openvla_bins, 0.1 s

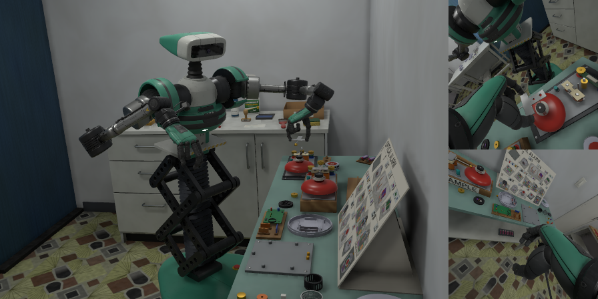R -113 45 1524, 7 96 28, 74 13 -65, 49, tips 15 14 124, 24 79 125, 6 79 125, -10 40 66, -21 39 60. L 302 -46 1880, 7 95 29, 95 3 -30, 34, tips 15 -12 125, 15 -78 125, 6 -45 63, -10 -42 56, -22 -42 51. Base. Camera 648, -7 -96 -28

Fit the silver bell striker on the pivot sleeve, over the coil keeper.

128 128 128 128 128 128 132 128 128 128 128 128 128 128 128 128 128 128 128 128 128 128 128 128 128 128 128 128 51 128 128 128 128 128 128 128 128 128 128 128 128 128 128 128 119 142 130
